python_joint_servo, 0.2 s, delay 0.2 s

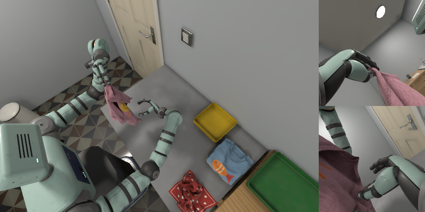R joints 69 12 -19 51 149 -106 43, 508 62 248, -86 50 -9, 50 86 0, 59, tips 12 3 105, 18 75 105, 3 75 105. L joints 80 26 9 86 151 -99 7, 435 71 541, -25 -83 -50, 15 48 -86, 0, tips 11 -43 101, 21 -45 105, 2 -48 105. Torso joints 223. Base. Camera 407 -357 983, 23 42 -88, 77 -63 -11
right.servo_j([1.200, 0.203, -0.328, 0.890, 2.603, -1.844, 0.757])
right.gripper.move(0.059)
right.move_thumb(0.012, 0.003, 0.105)
right.move_index(0.018, 0.075, 0.105)
right.move_middle(0.003, 0.075, 0.105)
left.servo_j([1.391, 0.449, 0.152, 1.498, 2.632, -1.736, 0.129])
left.gripper.move(0.000)
left.move_thumb(0.011, -0.043, 0.101)
left.move_index(0.021, -0.045, 0.105)
left.move_middle(0.002, -0.048, 0.105)
torso.move(0.223)
base.move(0.000, 0.000, 0.000)

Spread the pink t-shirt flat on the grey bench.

right.servo_j([1.211, 0.187, -0.333, 0.873, 2.610, -1.851, 0.755])
right.gripper.move(0.060)
left.move_thumb(0.016, -0.060, 0.092)
left.move_index(0.016, -0.030, 0.097)
left.move_middle(0.004, -0.039, 0.101)
